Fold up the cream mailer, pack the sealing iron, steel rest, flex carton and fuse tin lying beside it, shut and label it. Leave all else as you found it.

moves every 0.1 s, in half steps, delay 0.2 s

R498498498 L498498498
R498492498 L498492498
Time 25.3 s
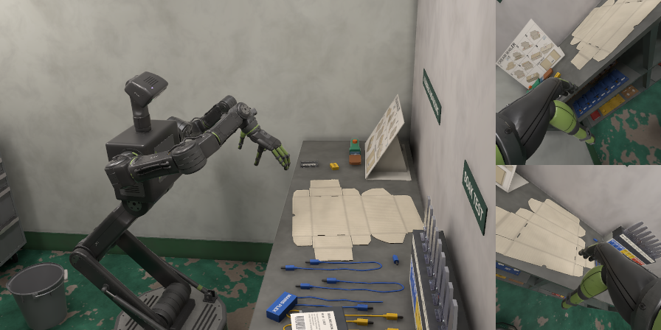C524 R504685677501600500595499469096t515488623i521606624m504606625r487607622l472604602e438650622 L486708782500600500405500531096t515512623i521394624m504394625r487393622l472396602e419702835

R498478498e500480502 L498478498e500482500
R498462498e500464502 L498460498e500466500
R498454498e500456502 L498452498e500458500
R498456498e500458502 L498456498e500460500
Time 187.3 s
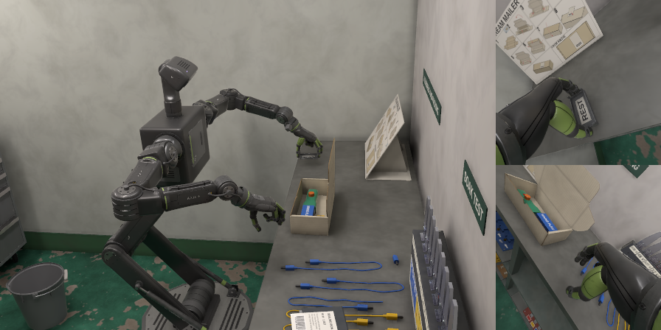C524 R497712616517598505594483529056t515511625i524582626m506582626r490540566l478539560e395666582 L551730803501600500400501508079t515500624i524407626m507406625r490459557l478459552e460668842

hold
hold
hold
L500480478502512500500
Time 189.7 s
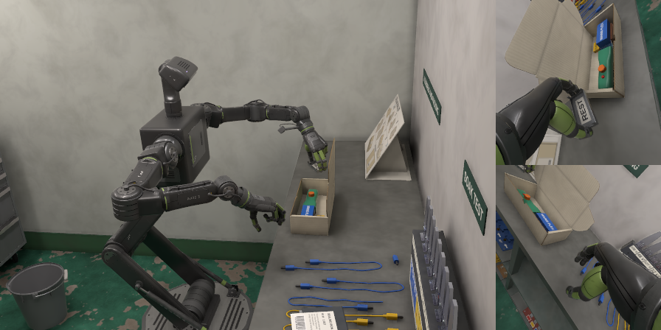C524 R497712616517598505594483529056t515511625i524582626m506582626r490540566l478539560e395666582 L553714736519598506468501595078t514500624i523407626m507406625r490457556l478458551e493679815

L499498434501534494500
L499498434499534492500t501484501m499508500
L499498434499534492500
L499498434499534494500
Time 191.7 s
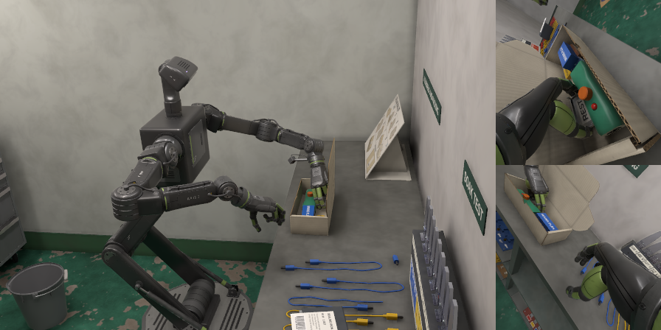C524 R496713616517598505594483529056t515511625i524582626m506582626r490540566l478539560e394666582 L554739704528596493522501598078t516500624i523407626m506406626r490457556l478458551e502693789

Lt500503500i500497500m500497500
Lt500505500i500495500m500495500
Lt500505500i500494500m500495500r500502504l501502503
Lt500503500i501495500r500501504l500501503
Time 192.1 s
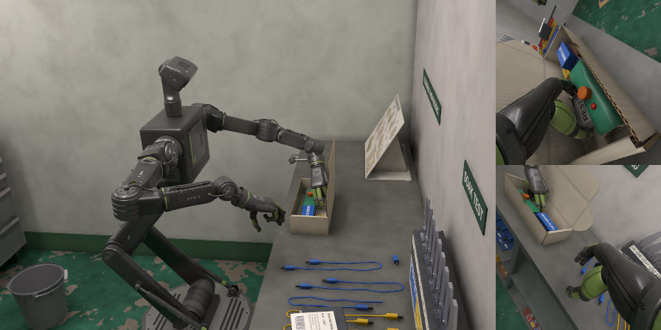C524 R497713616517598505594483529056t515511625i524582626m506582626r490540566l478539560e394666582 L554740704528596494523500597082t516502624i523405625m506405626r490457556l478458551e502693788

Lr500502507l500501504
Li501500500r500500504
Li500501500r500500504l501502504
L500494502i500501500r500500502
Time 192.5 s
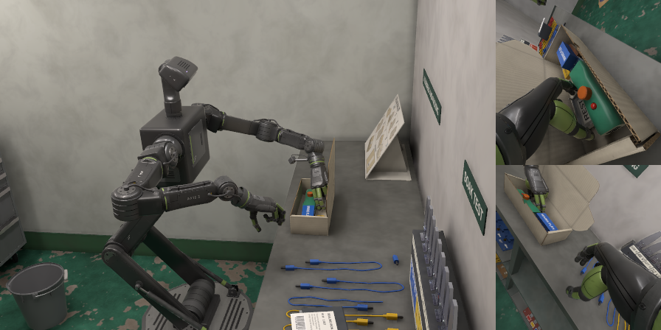C524 R497713616517598505594483529056t515511625i524582626m506582626r490540566l478539560e394666582 L554740704528596494523500597093t515507624i524398625m506400626r490459560l478459554e502693788

L500482502r500500502l501501503
L498468502r500500502
L498450502
L500436502r500501501
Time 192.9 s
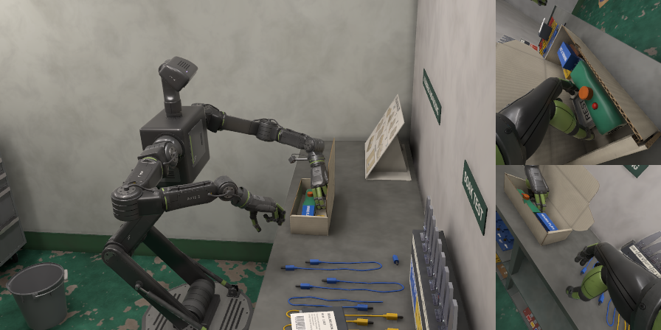C524 R497713616517598505594483529056t515511625i524582626m506582626r490540566l478539560e394666582 L554738704528596494523500597092t515507624i524399626m506400626r490459564l478461558e503692788

L500430502
L498436502e510464503
L498460502e506478501
Le502494500
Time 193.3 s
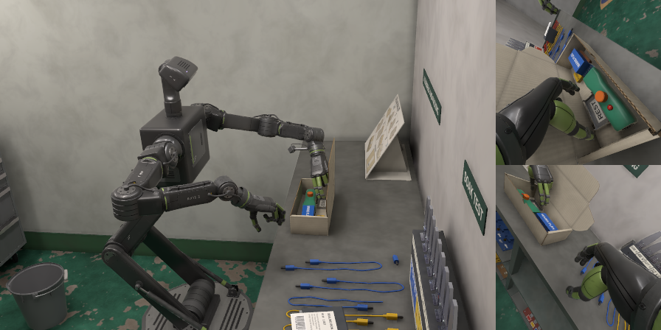C524 R496713616517598505594483529056t515511625i524582626m506582626r490540566l478539560e394666582 L554727704528596494523500597092t515507624i524399626m506400626r490459566l479461559e504687789

hold
hold
hold
hold
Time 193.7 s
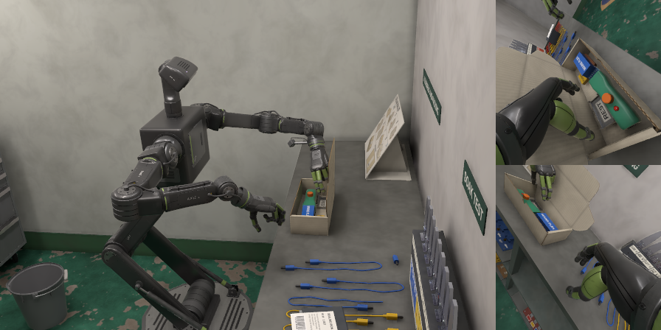C524 R497713616517598505594483529056t515511625i524582626m506582626r490540566l478539560e394666582 L554721704528596494523500597092t515507624i524399626m506400626r490460566l479461559e505684789

L498496504
hold
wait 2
L496470502498492502500
L492448503498482504500
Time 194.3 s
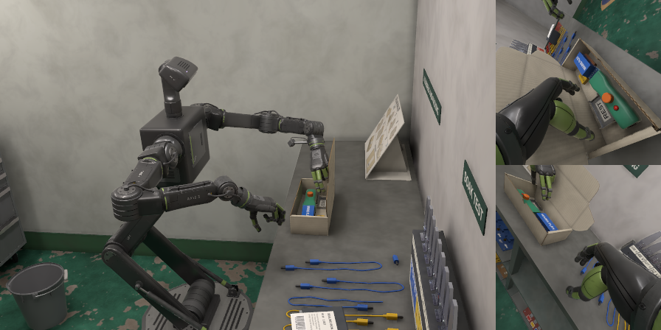C524 R497713616517598505594483529056t515511625i524582626m506582626r490540566l478539560e394666582 L554721704528596494523500597092t515507624i524399626m506400626r490460566l479461559e505684790

L488458505498474504500
L487482507499468506500
L487492507497466508500
L485494506495466509500
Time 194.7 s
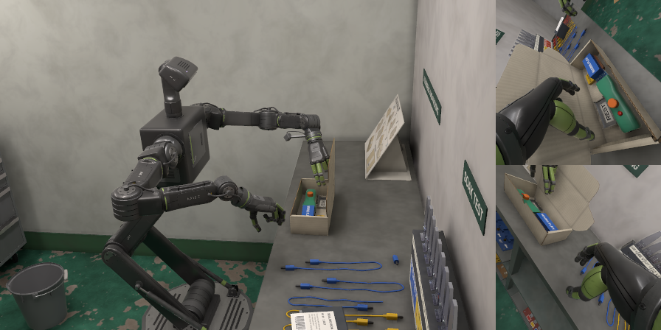C524 R496712616517598505594482529056t515511625i524582626m506582626r490540566l478539560e394666582 L552713704526596497508501600092t515507624i524399626m506400626r490460566l479461559e505681792

L485494506495466507500
L487492505497468506500
L487492505495468507500
L485494508495466507500
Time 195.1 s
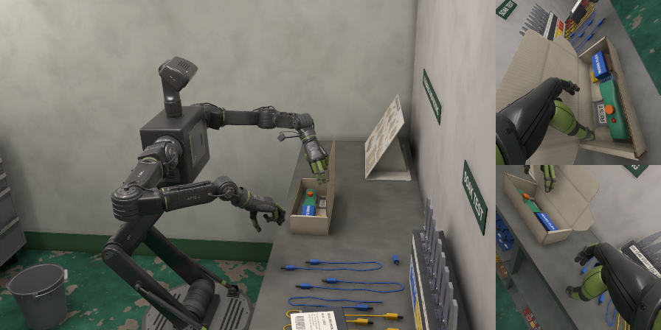C524 R497713616517598505594483529056t515511625i524582626m506582626r490540566l478539560e394666582 L549712705522598499484504599092t515507624i524399626m506400626r490460566l479461559e504680795

L485494508494466505500e496492515
L485492508494466505500e497496508
L487492507492466505500e497502506
L487494507492466505500
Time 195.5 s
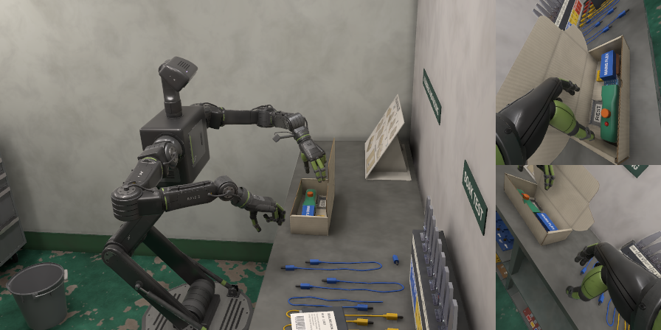C524 R497712616517598505594483529056t515511625i524582626m506582626r490540566l478539560e394666582 L546711706517598501460507591092t515507624i524399626m506400626r490460566l479461559e503680798

L485494508494466505500
L485492506492466505500
L485492506492466503500
L485494508494468503500
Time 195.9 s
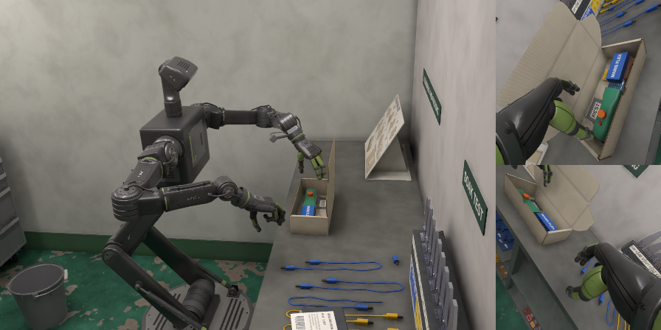C524 R496713616517598505594483529056t515511625i524582626m506582626r490540566l478539560e394666582 L543710708513599499435509575092t515507624i524399626m506400626r490460566l479461559e502680799

L485494508492468503500
L485494508492466501500
L485494508492466501500
L485494506494468501500
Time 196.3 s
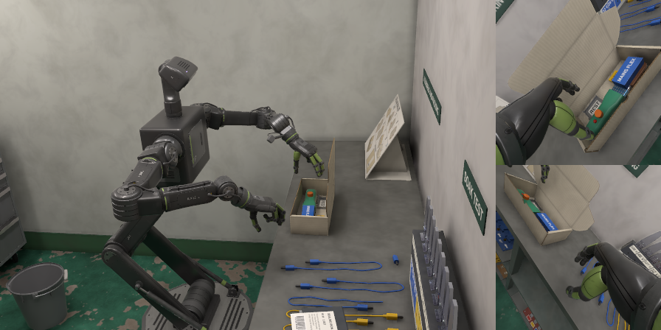C524 R496713616517598505594483529056t515511625i524582626m506582626r490540566l478539560e394666582 L540709709512599497420512558092t515507624i524399626m506400626r490460566l479461559e502682799

L490496505496480500500
L496498502
hold
hold
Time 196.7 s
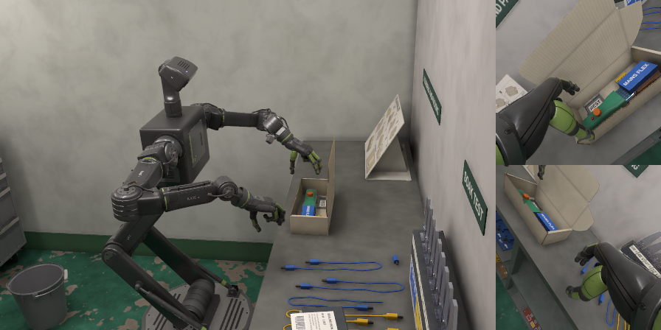C524 R496713616517598505594483529056t515511625i524582626m506582626r490540566l478539560e395666582 L538708709513599494409514538092t515507624i524399626m506400626r490460566l479461559e503684796

hold
Lt517492502i500494498m500496500r500500501
Lt546464496i502478490m500483498r500500517l501502505
Lt558435478i502467481m499466491r497473548l497493529
Lt538416459i502469478m499458482r493422547l487460544
Lt499422454m498466480r493402516l478424525
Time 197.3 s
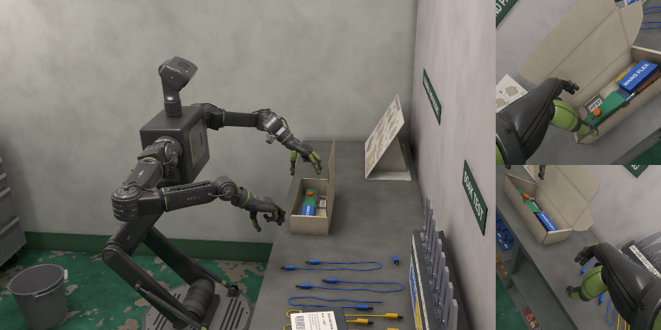C524 R496712616517598505594482529056t515511625i524582626m506582626r490540566l478539560e395666582 L538708709513599495409514538091t525503626i524396625m506398626r490460567l479461559e503684796

Lt482450469m499484489l483425497
Lt487480487i501494494m499492493l493460487
Lt493496500i501499500m500506505r500492493l499487490
Lt494507510i502509508m500550521r501522513l501504504
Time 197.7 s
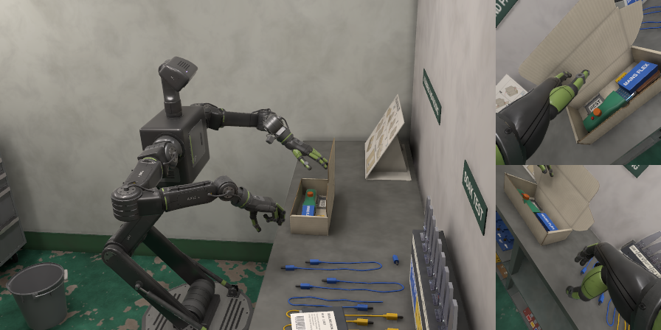C524 R496713616517598505594483529056t515511625i524582626m506582626r490540566l478539560e395666582 L538708709513599495409514539033t567404579i526361602m504351606r483368609l459394598e503684796

Lt486513515i502524519m501599501r505576511l508542514
Lt478518515i502527519m501597459r507599473l517576493
Lt477513508i501520512m500559442r506572445l517570464
Lt486508502r503527445l516535452
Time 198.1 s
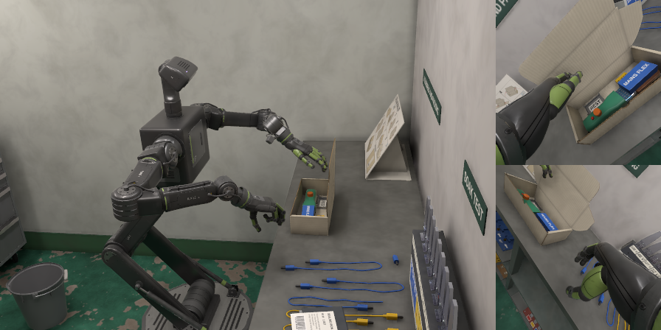C524 R496713616517598505594483529056t515511625i524582626m506582626r490540566l478539560e395666582 L538708709513599495409514539005t555406586i528369609m505402626r484390618l461394598e503684796

Lt494502498i500504502m500502486l507506472
Lt499503500m500500493l500500491
Lt500503502m500499495l500500497
Rt516507501i501510499m500504500r500500502 Lt500503502l500500498
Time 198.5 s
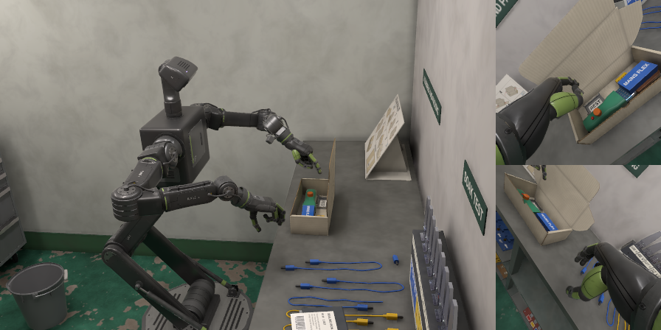C524 R496713616517598505594483529056t515511625i524582626m506582626r490540566l478539560e395666582 L538708709513599495409514539000t533419593i529389621m505461569r490463561l478463559e503684796

Rt542530493i502529494m500516501r500500517l501499504
Rt553553477i502549482m499543497r497527548l497508529 Ll500500498
Rt537569460i502548474m498556484r492578546l487543544
Rt504566455i501531478m498547480r493598516l479577524
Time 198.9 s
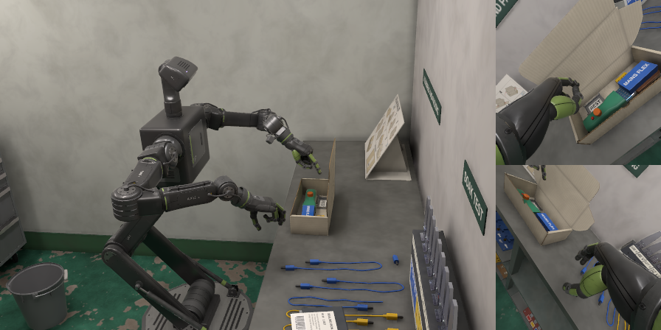C524 R496713616517598505594483529056t533519625i525593625m506588626r490539570l479538561e395666582 L538708709513599495409514539000t533422595i529390622m505460564r490463559l478463556e503684796

Rt485544469l481571500
Rt488517489i500505495m499511491r500531483l494539487
Rt494502501i500498503m500497502r500510492l500513491
Rt495492510i501489511m500451520r501478513l502498502
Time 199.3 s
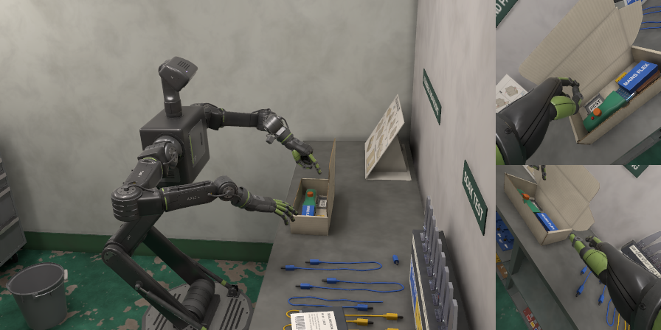C524 R496713616517598505594483529031t566597577i527641599m505646609r482632609l460606598e395666582 L538708709513599495409514539000t533422595i529390622m505460564r490463559l478463555e503684796

Rt487486516i502475520m501403500r505423511l508459513
Rt478481515i502474518m501403458r507400473l516423493
Rt477485509i501480511m500443440r506428445l517429461
Rt485491505i500489505m500485457r503474446l515464451
